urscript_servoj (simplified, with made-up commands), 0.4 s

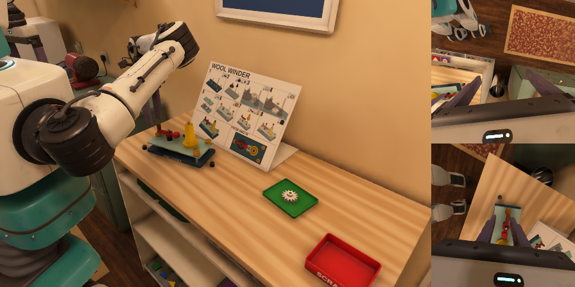R joints 106 3 -112 70 -67 77 -28, 512 7 974, 1 0 -100, 100 -2 1, 41. L joints -12 118 30 110 121 -94 32, 363 369 1133, 0 0 -100, 0 100 0, 128. Torso joints 387. Base. Camera -193 -625 1454, 74 40 -54, 46 -89 -3
right: servoj([1.8586, 0.0558, -1.9561, 1.2142, -1.1672, 1.3400, -0.4954])
right: rq_move(173)
left: servoj([-0.2120, 2.0561, 0.5214, 1.9207, 2.1125, -1.6471, 0.5518])
left: rq_move(0)
set_torso([0.387])
set_base([0.000, 0.000, 0.0000])

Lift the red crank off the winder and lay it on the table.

right: servoj([1.8653, 0.1498, -1.9867, 1.2315, -1.1648, 1.3388, -0.5792])
right: rq_move(171)
left: servoj([-0.2111, 2.0566, 0.5216, 1.9206, 2.1126, -1.6480, 0.5519])
